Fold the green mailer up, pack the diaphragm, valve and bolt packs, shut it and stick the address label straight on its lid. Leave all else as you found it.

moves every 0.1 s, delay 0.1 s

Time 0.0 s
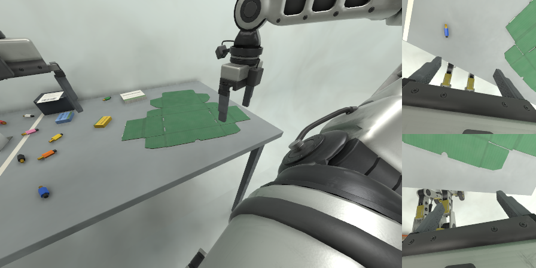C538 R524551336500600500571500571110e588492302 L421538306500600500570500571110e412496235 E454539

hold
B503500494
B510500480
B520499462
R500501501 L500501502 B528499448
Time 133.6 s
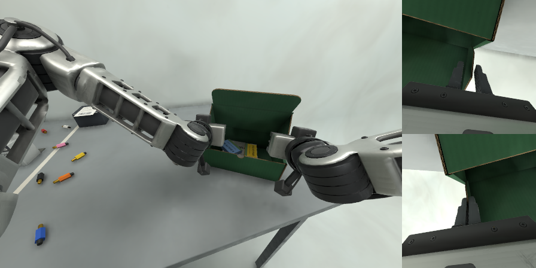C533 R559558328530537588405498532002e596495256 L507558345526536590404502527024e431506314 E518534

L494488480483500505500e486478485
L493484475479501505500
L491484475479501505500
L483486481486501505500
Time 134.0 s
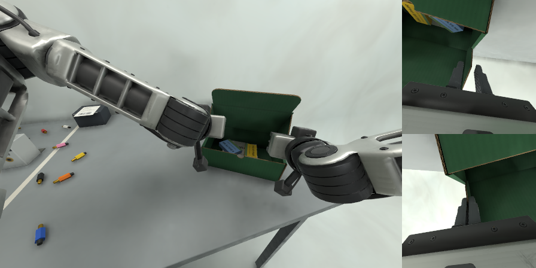C533 R559558329530537588405498532002e596495256 L505553337523558578404502527024e423498307 E518534

L473487487494503505504
L460484490498505506500
L452479491498506509507
L450475493497510513500e449515467
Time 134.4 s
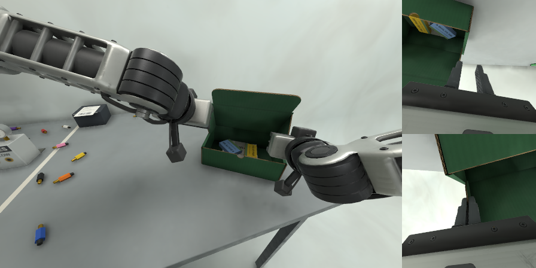C533 R559558328530537588405498532002e596495256 L491546331522567571406496533036e405501298 E518534

L454473498495514516511e457517469
L466469510494520521500
L479467522492525525511
L491469535491527526500
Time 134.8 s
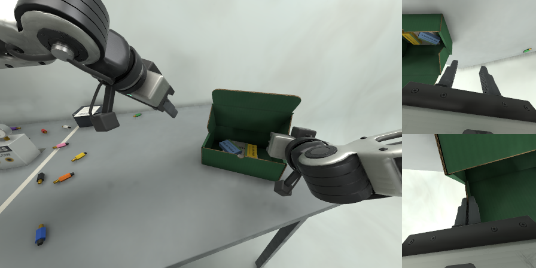C533 R560558329530537588405498533002e596495256 L475533333520577561420476555057e395505290 E518534

L499474544491529524510
L505478549491530522500
L510481548491530520511
L522486540491531518500e554483524
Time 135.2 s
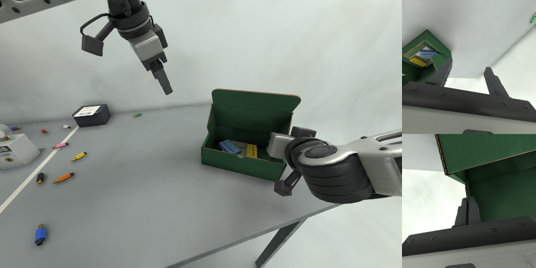C533 R559558328530537588405499533002e596495256 L475523351513590542461466585078e410497299 E518534

L535492530491533516507e563486523
L546497517492529513500e566491520
L553501504493524510503e564496515
R500500500 L555504493495518507500e557498509
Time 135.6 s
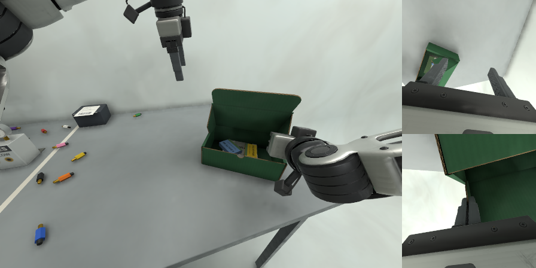C533 R559558328530537588405499533002e596495256 L491519361508597524508475596089e437493307 E518534

L555506486496513505500e551499503
L554506481497509503500
L552508477498506502500
L544508478499504501500
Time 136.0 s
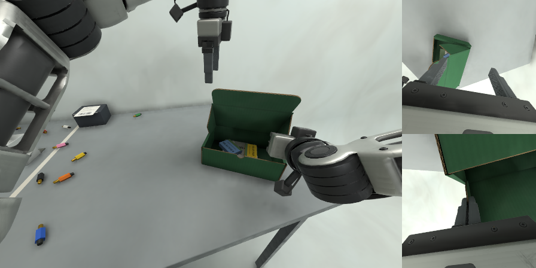C533 R559558328530537588405499533002e596495256 L511522356505598517526482595088e453493308 E518534

L535507481
L519509481497500500500
L503514480493500502500
L494519481490500503500
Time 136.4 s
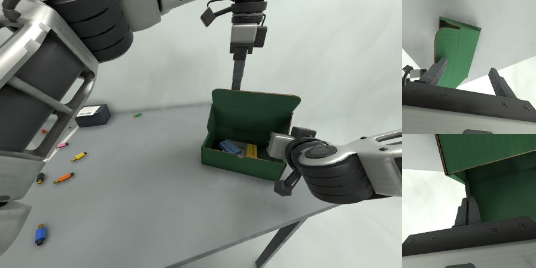C533 R559558328530537588405499532002e596495256 L526525347504599515530485594088e463494306 E518534

L494523482487500504503
L495526486485500504503
L496527490485501505500
L497529493486501505500
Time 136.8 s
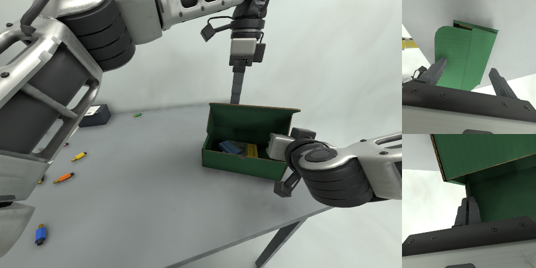C533 R559558328529535589405498531002e596496256 L524534340499600497530503595090e463498309 E518534

L498531497487500505500
L500531502489500504500
L501531507492501503500
L501522507495501502500
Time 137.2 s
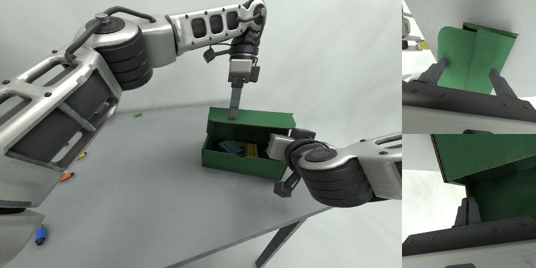C533 R559558328529536589405498531002e596496256 L524546338493597476529526592091e470509313 E518534

L500511505499500501500
hold
L499502502
hold
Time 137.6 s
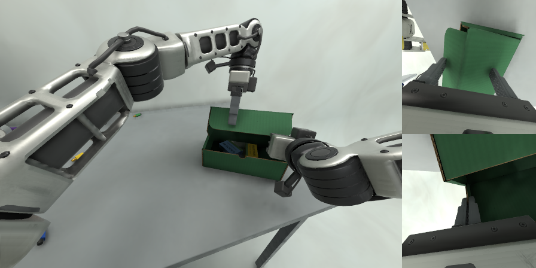C533 R559558328529536589405498532002e596495256 L524550339491596472529529591091e471511313 E518534

R501499500500501500522
hold
hold
L500502501501500500497
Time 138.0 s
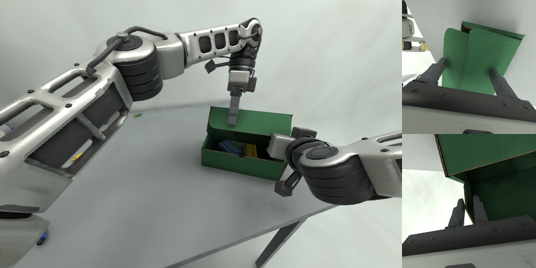C533 R560558328529536588405498532024e596495256 L523550340491596473528529591092e471510313 E518534

L500502501501500500497
R497504493495499502500e500495495
R495508483489498503500e503492488
R494511477485497504500e506492485 L500502501
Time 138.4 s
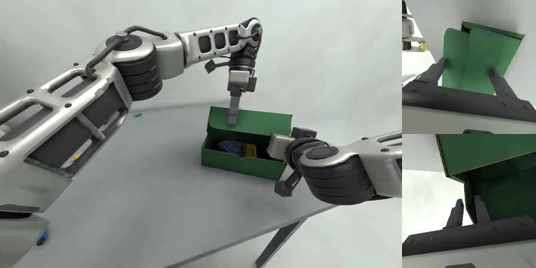C533 R559559327529538588405498532024e596495255 L523550340491596473528528592090e471510313 E518534

R495511477485497505500
R510508478487498504500e526507475
R530504479489499503500e544524462
R541501489486499506500e548534454
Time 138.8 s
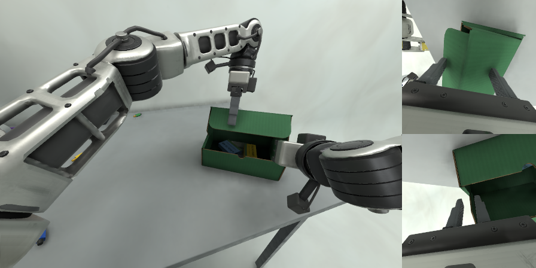C533 R559562318523557579404499529024e602494248 L524550340492596473528528592090e471510313 E518534

R539500503482498511500e536530459
R527499519480496518500
R514498531481494522503
R506498540482494522500
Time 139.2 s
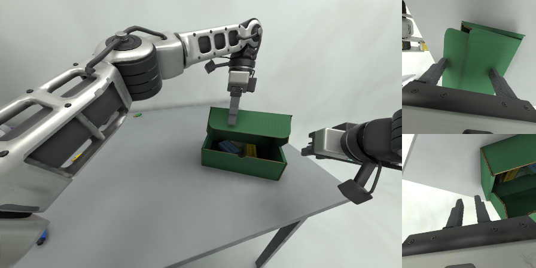C533 R574562320505579561405486526024e617506233 L523550340491596473528528592090e471510313 E518534

R504499543483495519500
R503500543485495515510
R502501542487495510500
R502501541488495506500
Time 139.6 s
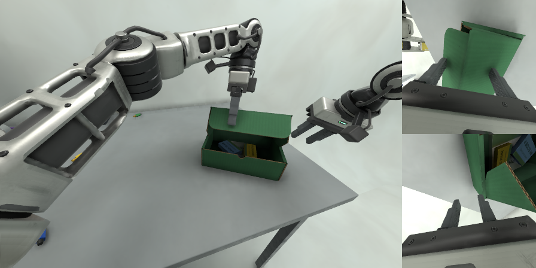C533 R576562338479589540409468525037e611511251 L524550340491596473528528592090e471510313 E518534

R498501539490496504517
R491502537492497503500
R484504535494498501516
R472509528496499501500
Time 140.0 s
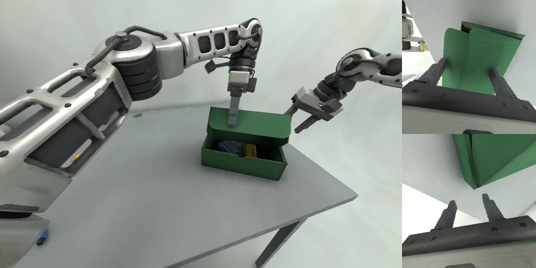C533 R575563352472592526409466524054e599515266 L523550340491596473528528592090e471510313 E518534

R461514519497499501500
R463523510496499501500
R472532503494498501500 L500502501500501500495
R483530496493498501500 L500505500505500499500
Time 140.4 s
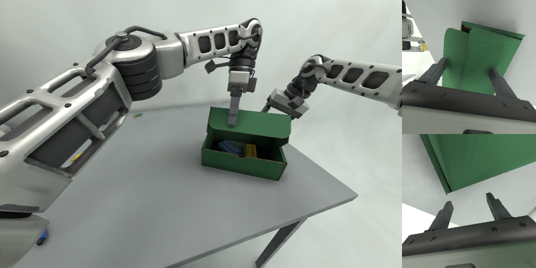C533 R561569360469593519409465524070e583521278 L524550340491596473528528592090e471510313 E518534

R489519490493497502500 L500509499512498497491
R495508491495498501500 L500511498516497495500e467486503
L500512498517498495495
L500512498517498495500
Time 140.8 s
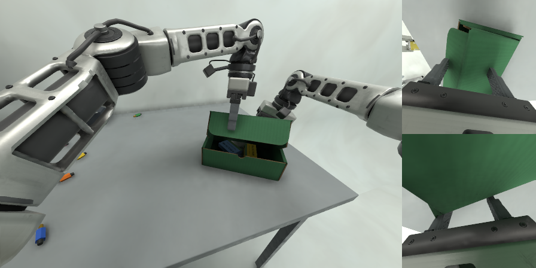C533 R555577358467594509409466525070e579526281 L523554339496599490527511596077e459506314 E518534

L500511499517499495496
L500511500517500495500
L500511500517500495495
L500512499515500496500
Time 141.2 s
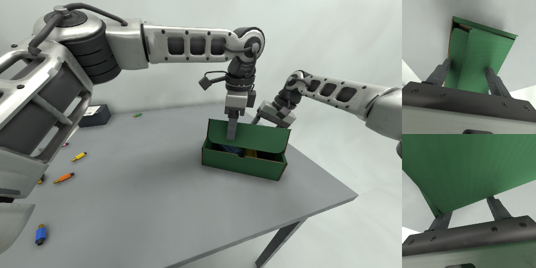C533 R555577358467594509409466525070e579526281 L523558337503599513526486595069e450502314 E518534

L500513499512500497497
L499513499507499498500
L499512499502499499500
L499509499
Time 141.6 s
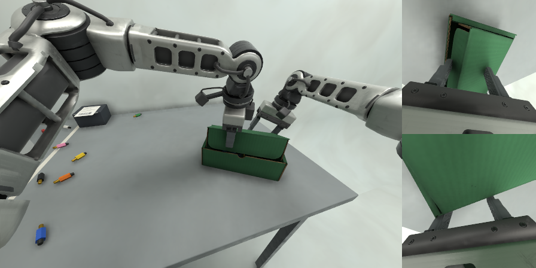C533 R555577358467594509409466525070e579526281 L523563336508596527525472593068e448502313 E518534

hold
hold
L498503496494500502526
L497504490490500503535
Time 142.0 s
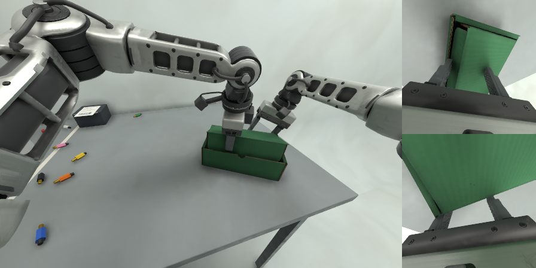C533 R555577358467594509409466525070e579526281 L523564335507596527525472593069e448502314 E518534

L497505488488500503500
L497506489489500503500
L498511492492500503497
L499514497494500502496
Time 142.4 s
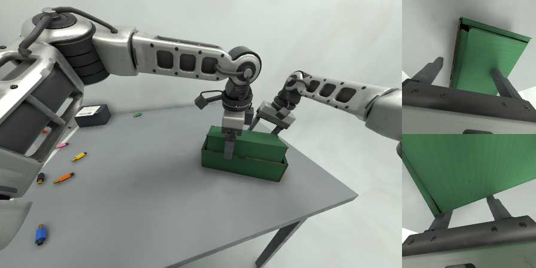C533 R555578358467594509409466524070e579526281 L521566331503599512526488596103e449505315 E518534

R500500500 L499514499495500501500
L499513500496500501500
L500509501
L500505501
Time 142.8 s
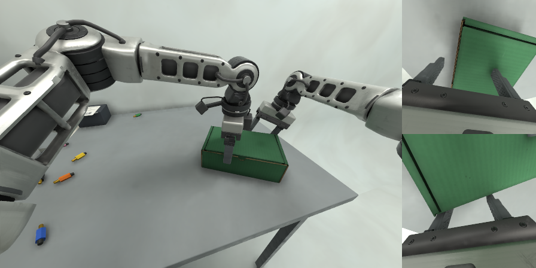C533 R555578357467594509409466524070e579526281 L521570330502600507526493596099e449507316 E518534

hold
hold
R506493507504502499500 L499492501e501494497
R512484512508503498500 L499481501
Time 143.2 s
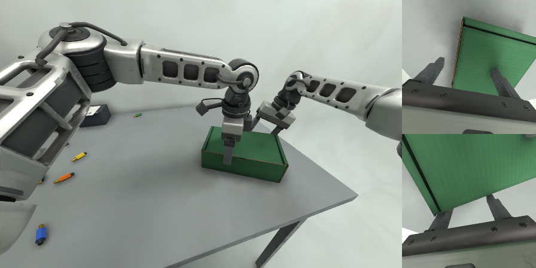C533 R555577358467594509409466524070e579526281 L521571330502600507526493596100e449508316 E518534

R515475509508503498500 L500473500
R513473503506502499500 L498475500500500500497
R508481501 L487485503503498501500
L472494506506496502495
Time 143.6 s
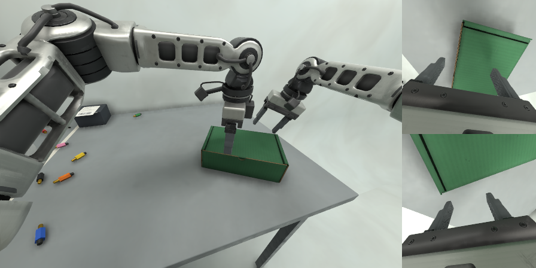C533 R561567361470593520409466524070e583520278 L520561330502600507526493596097e449503314 E518534

L457499509509495503500
L448500512512494503494e458491490
L445500513513493503500
L444500513513493503495
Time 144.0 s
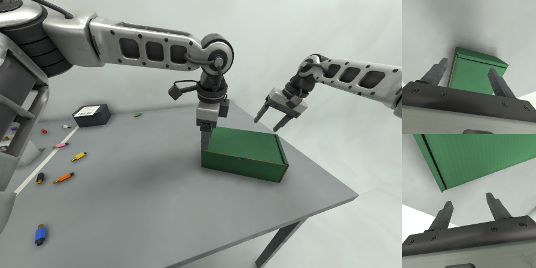C533 R561567361470593520409466524070e583520278 L502560335497598522519479596085e435500311 E518534

L444500514512494503500
L444500514512494503495
L444500514512494503500e457509480
L445499515513494503495e458511478
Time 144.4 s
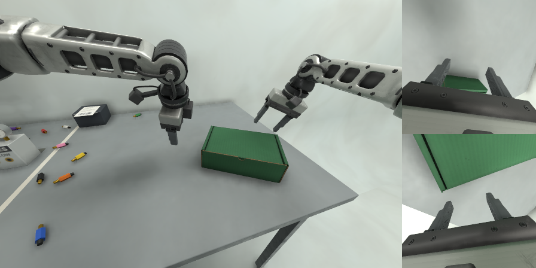C533 R561567361470593520409466524070e583520278 L478560341491592539511462592075e415502305 E518534

L445499515513494502500
L445500516512494501495
L445501517512495501500
L445500517512495502495
